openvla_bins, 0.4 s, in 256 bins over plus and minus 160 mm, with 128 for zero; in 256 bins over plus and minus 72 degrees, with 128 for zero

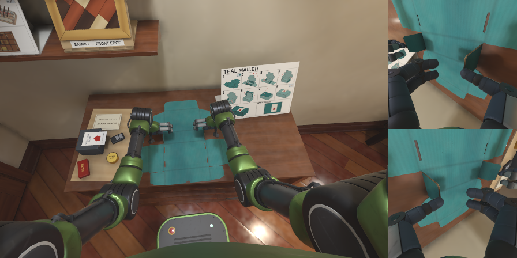R 35 -3 1006, -59 32 74, -80 -12 -59, 38, tips 0 -23 127, 12 32 131, -12 32 131. L -146 16 997, 56 22 80, -82 27 50, 37, tips 0 22 126, 12 -31 131, -12 -31 131. Base. Camera 960, 0 -49 -87

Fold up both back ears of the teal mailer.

95 144 146 127 116 132 97 128 122 129 128 128 128 128 128 128 161 137 149 129 140 123 97 128 135 130 128 128 128 128 128 128 128 128 128
